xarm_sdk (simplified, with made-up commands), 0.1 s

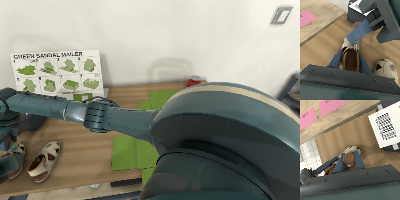R 679 -73 56, 31 31 -90, 51 -85 -12, 27. L 628 -44 29, 68 -36 -64, -47 -88 -1, 47. Base. Head -60 38. Camera 72 -75 496, 40 -68 -61, -86 -50 0
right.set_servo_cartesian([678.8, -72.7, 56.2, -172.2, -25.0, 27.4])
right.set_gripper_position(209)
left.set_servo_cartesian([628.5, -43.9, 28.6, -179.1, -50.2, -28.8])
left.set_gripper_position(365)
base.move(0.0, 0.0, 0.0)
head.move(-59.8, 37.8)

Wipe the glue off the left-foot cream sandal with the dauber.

right.set_servo_cartesian([677.0, -71.5, 54.2, -172.0, -24.6, 27.4])
right.set_gripper_position(3)
left.set_servo_cartesian([628.9, -43.9, 26.1, -179.0, -49.9, -28.9])
left.set_gripper_position(288)
base.move(-0.1, -0.1, 0.0)
head.move(-59.8, 37.7)
